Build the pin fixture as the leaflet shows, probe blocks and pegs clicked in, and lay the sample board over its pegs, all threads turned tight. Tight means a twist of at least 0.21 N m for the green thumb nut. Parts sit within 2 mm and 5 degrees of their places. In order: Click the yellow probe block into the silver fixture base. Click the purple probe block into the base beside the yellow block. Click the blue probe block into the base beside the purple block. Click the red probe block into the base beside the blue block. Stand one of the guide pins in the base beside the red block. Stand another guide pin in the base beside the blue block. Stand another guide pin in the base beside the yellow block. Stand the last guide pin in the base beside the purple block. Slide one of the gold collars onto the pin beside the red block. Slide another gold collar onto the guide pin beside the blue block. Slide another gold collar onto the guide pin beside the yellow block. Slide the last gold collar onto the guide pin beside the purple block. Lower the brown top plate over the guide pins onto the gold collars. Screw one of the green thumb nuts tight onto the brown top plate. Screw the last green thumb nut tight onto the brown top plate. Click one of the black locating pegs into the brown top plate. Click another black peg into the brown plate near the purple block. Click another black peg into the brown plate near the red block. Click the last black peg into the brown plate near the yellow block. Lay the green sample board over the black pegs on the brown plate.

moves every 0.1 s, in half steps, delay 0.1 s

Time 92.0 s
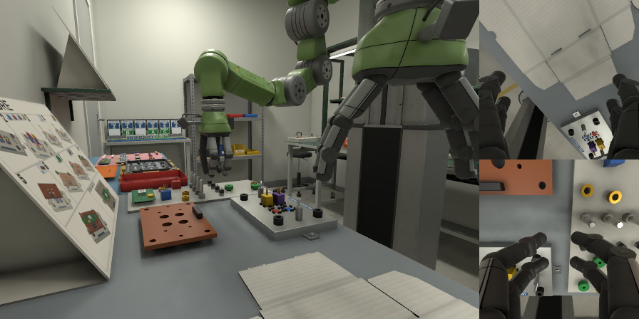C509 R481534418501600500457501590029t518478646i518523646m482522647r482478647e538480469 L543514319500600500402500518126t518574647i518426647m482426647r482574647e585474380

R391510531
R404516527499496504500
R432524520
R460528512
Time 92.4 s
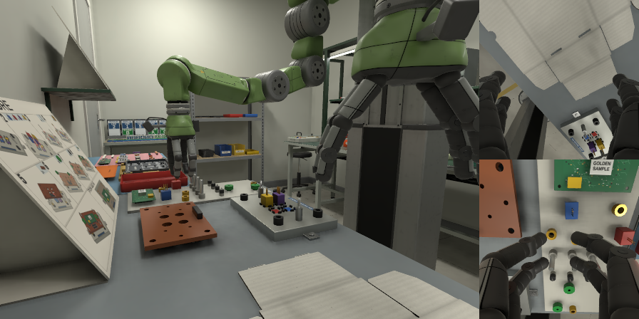C509 R457537424501600500455501589029t518478646i518523646m482522647r482478647e521476465 L542514319500600500402500518126t518574647i518426647m482426647r482574647e585474380

R485518505
R495506503
hold
hold
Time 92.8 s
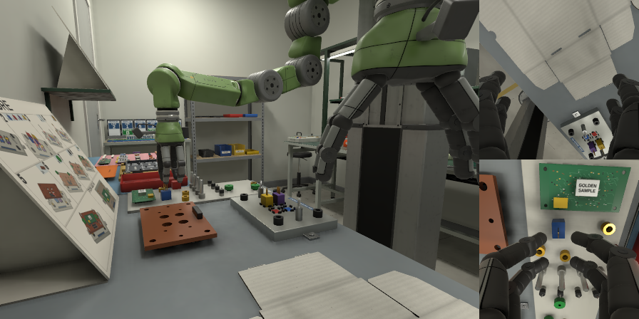C509 R453540425500600500454500589029t518478646i518523646m482522647r482478647e520477465 L543514319500600500402500518126t518574647i518426647m482426647r482574647e585474380

hold
hold
hold
R504510501
R504522501500502500500
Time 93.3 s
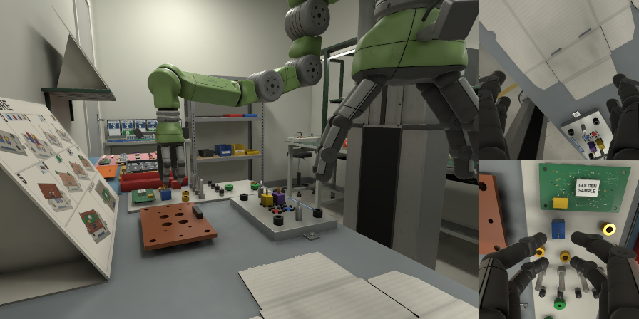C509 R453540425500600500454500589029t518478646i518523646m482522647r482478647e520477465 L543514319500600500402500518126t518574647i518426647m482426647r482574647e585474380

R504528501
R502526502
R502526502
R502524502
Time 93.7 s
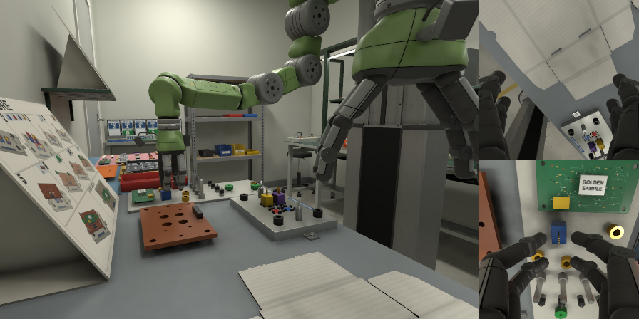C509 R453546425500600500455500589029t518478646i518523646m482522647r482478647e520479465 L543514319500600500402500518126t518574647i518426647m482426647r482574647e585474380

R502514500
hold
hold
hold
hold
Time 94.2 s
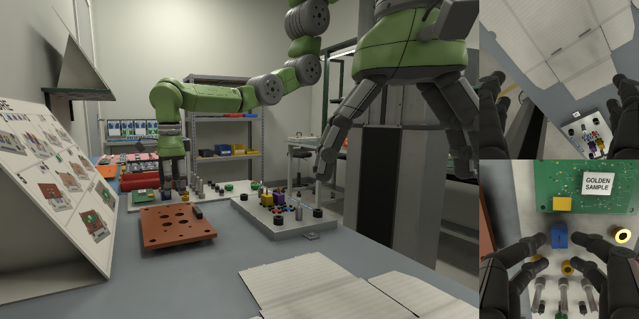C509 R454549425500600500455500589029t518478646i518523646m482522647r482478647e520480465 L543514319500600500402500518126t518574647i518426647m482426647r482574647e585474380

Rt500504500i500495500m500495500r500505500
Rt500510500i500490500r500510500
Ri500490500m500495500r500505500
Rt500504500i500496500m500495500r500505500
Rt500498500i500501500m500495500r500503500
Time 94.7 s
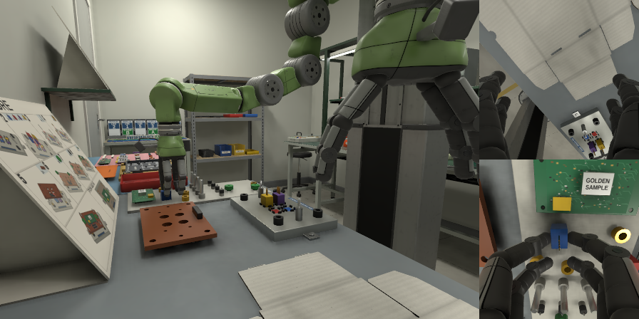C509 R454549425500600500455500589017t518484647i518517647m482517647r482485647e520480465 L543514319500600500402500518126t518574647i518426647m482426647r482574647e585474380

Rt500507497i500490496m500492497r500509497
Rt500518492i500474488m500478489r500523489
Rt500528486i500462478m500468480r500533479
R502488500t500529484i500460475m500471481r500529480
